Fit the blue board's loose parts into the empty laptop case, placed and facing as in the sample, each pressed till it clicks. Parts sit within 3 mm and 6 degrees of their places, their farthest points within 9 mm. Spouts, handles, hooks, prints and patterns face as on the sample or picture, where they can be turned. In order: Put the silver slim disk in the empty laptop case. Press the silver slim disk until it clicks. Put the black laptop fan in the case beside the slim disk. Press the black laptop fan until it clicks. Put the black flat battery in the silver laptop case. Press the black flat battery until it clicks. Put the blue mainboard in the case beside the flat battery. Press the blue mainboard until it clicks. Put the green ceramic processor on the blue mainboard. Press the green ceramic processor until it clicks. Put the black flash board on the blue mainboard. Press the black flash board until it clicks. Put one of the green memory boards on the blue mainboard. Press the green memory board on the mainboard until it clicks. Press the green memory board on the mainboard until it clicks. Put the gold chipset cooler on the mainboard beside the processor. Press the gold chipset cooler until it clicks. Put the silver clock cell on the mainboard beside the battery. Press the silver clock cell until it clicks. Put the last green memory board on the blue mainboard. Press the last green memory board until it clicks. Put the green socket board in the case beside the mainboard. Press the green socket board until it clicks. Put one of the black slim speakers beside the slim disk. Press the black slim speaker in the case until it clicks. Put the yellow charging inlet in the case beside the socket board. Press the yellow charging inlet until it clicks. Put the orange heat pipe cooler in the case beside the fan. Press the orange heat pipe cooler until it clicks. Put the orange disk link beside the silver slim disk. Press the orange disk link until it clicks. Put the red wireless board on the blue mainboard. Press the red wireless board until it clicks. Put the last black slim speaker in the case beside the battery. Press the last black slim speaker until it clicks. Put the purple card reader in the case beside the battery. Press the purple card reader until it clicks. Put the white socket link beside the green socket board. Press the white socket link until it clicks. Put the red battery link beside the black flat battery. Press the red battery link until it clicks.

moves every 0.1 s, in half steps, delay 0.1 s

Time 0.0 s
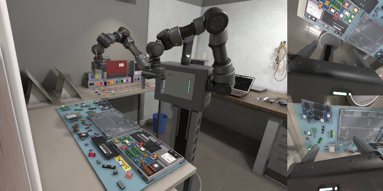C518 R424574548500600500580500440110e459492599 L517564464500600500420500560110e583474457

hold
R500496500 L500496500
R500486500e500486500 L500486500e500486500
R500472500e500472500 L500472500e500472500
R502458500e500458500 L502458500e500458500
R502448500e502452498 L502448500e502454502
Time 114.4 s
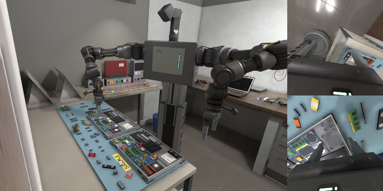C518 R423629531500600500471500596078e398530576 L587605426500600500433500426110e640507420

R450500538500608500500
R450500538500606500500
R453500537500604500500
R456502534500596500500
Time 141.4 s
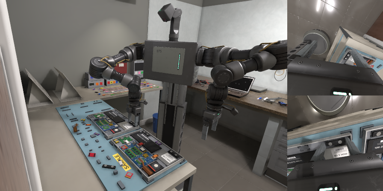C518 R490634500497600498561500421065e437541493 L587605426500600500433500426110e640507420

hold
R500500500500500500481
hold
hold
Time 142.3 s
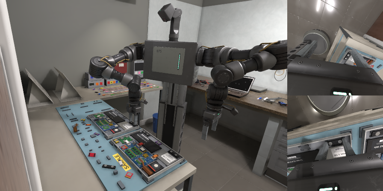C518 R490634500498600499561500421046e437541493 L587605426500600500433500426110e640507420

R498516499
R500520500
R498526499
R498528499
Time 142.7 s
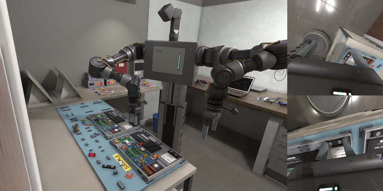C518 R490634500499600499561500421046e435541495 L588605426500600500433500426110e640507419

hold
hold
R500516500
R498506499
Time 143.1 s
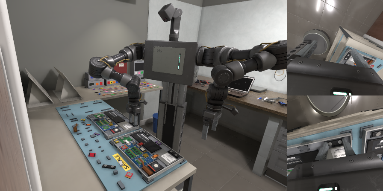C518 R490634500499600499561500421046e435542495 L588606427500600500433500426110e640507419

R500496500
R497486501500500500490
R490472503500508500500
R477466504500520500500
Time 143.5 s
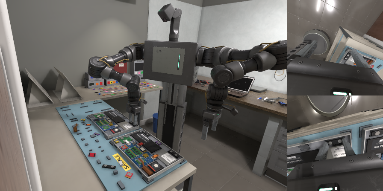C518 R490633500499600499560500420045e435541494 L587606426500600500433500426110e640507420

R445476508500544500500
R411490512500570500500
R381498517501592498500e395476611
R365500519498604499500e393474632
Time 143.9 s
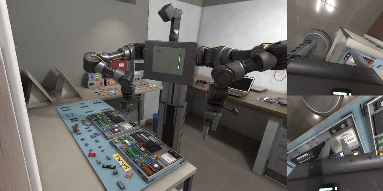C518 R477629501499600500528500404036e425535502 L588606426500600500433500426110e640507420

R363502520498610499500e401474644
R363500520498610499500
R363500520500610500500
R361500518500610500500
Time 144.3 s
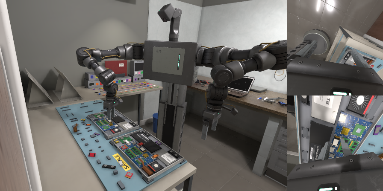C518 R449629505500600500454499411036e406530530 L587605426500600500433500426110e640507420

R361500518500610500500
R361500520500610500500e479482595
R365500519500608500500
R373500516500602500500
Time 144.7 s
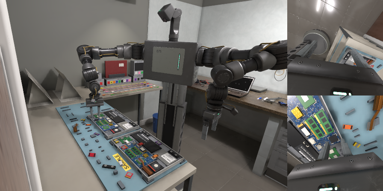C518 R421629509500600500405500469036e399527553 L587605426500600500433500426110e640507420

R397504515499584502500
R426510511501560503500
R459514505501532503500
R482514501500514500500
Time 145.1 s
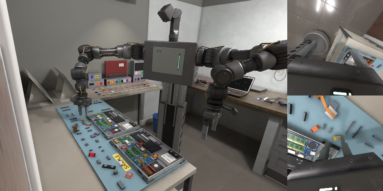C518 R402630512500600500402500522036e398527562 L587605426500600500433500426110e640507420

R496510499
hold
hold
hold
R501504503
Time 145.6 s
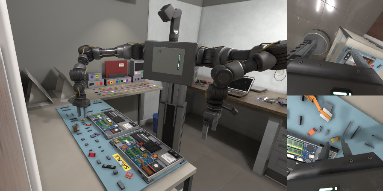C518 R401632512500600500403500525036e398528562 L587605426500600500433500426110e640507420

R501512503
R501524503
R502530501
R502528501500498500500
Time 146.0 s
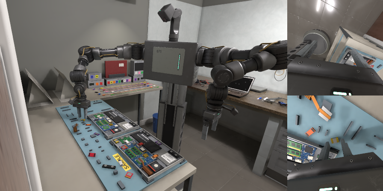C518 R401635512500600500403500525036e398529562 L587605426500600500433500426110e640507420

R502518501
R500508500
hold
hold
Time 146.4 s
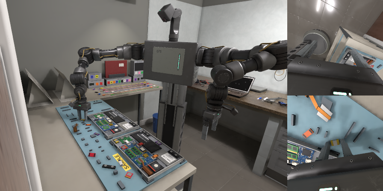C518 R402638512500600500403500524036e398532561 L587605426500600500433500426110e640507420

R500500500500500500481
hold
hold
hold
hold
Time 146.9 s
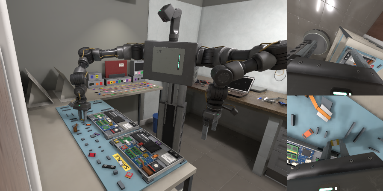C518 R401638512500600500403500524025e398532561 L587605426500600500433500426110e640507420

hold
R500492500
R502482501
R502462501499504502500
R505450504500510500500
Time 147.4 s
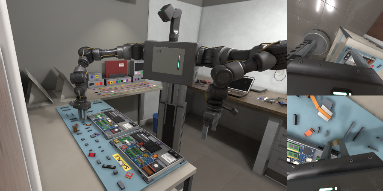C518 R402636512500600500403500524025e398531561 L587605426500600500433500426110e640507420

R516452513500526500500
R530468523500546500500e498486525
R542486534500566500500e500494528
R547498538500576500500e500498526
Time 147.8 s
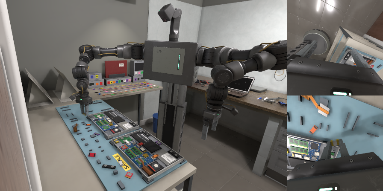C518 R406628515499600500411500545025e398527566 L587605426500600500433500426110e640507420

R542508534501568498500e501508524
R531516525501550498500e502512512
R516520513500528500500
R507518505500512500500
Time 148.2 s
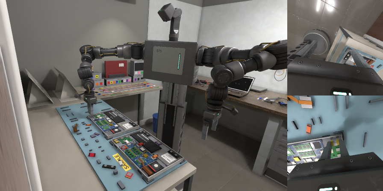C518 R413630522500600500437500578025e398528571 L587605426500600500433500426110e640507420

R502510501
R500504500
hold
hold
R500502500
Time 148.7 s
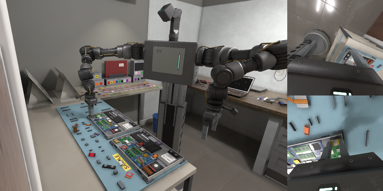C518 R414632522500600500439500579025e398529570 L587605426500600500433500426110e640507420

R500506500
R502512501
R502516501
R500514500
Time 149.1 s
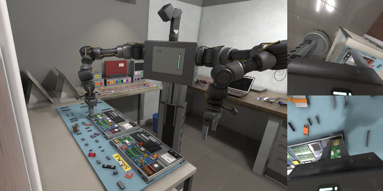C518 R414633522500600500439500579025e398530570 L587605426500600500433500426110e640507420

R500510500501500498510
R500504500501500498503
R500500500500500500500
R500494500
